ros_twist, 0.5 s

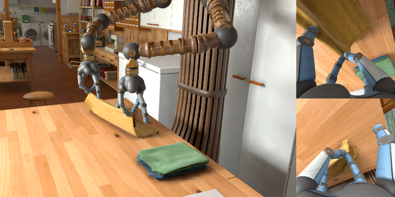R 709 -40 984, 0 0 -100, -100 -8 0, 0, tips 0 -10 177, 115 0 177, 1 5 173, -115 0 177. L 676 395 984, 0 0 -100, -100 -8 0, 0, tips 0 5 179, 115 0 177, 0 -15 179, -115 0 177. Base. Camera 1319 1535 1440, -52 -81 -28, -85 53 3

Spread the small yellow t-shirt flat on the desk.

right_twist: {linear: {x: 0.089, y: 0.005, z: -0.081}, angular: {x: 0.00, y: 0.00, z: 0.00}}
right_gripper: {position: 0.000}
right_thumb: {thumb_x: 0.000, thumb_y: 0.000, thumb_z: 0.000}
right_index: {index_x: 0.000, index_y: 0.000, index_z: 0.000}
right_middle: {middle_x: 0.000, middle_y: 0.000, middle_z: 0.000}
right_ring: {ring_x: 0.000, ring_y: 0.000, ring_z: 0.000}
left_twist: {linear: {x: 0.089, y: 0.007, z: -0.079}, angular: {x: 0.00, y: 0.00, z: 0.00}}
left_gripper: {position: 0.000}
left_thumb: {thumb_x: 0.000, thumb_y: 0.000, thumb_z: 0.000}
left_index: {index_x: 0.000, index_y: 0.000, index_z: 0.000}
left_middle: {middle_x: 0.000, middle_y: 0.000, middle_z: 0.000}
left_ring: {ring_x: 0.000, ring_y: 0.000, ring_z: 0.000}
cmd_vel: {linear: {x: 0.000, y: 0.000}, angular: {z: 0.000}}
